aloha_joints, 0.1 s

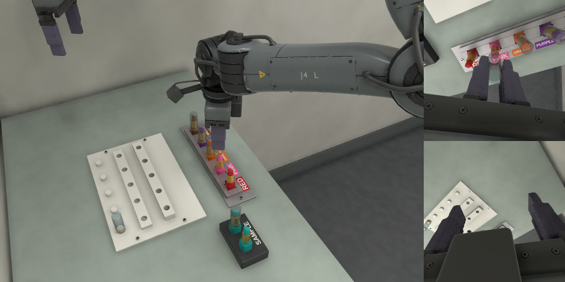R joints 28 -14 -26 69 2 -99 27, 534 22 264, 0 0 -100, 0 -100 0, 94. L joints -33 24 -23 117 -24 -76 -123, 167 175 119, 0 0 -100, 3 -100 0, 19. Torso joints 677. Base. Camera 108 760 668, 9 -72 -69, -99 -11 -1
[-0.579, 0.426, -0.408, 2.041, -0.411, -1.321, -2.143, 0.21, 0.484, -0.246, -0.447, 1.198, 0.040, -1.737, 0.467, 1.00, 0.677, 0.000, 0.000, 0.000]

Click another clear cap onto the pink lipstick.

[-0.575, 0.434, -0.422, 2.037, -0.402, -1.315, -2.136, 0.00, 0.484, -0.246, -0.447, 1.198, 0.040, -1.736, 0.467, 1.00, 0.677, 0.000, 0.000, 0.000]
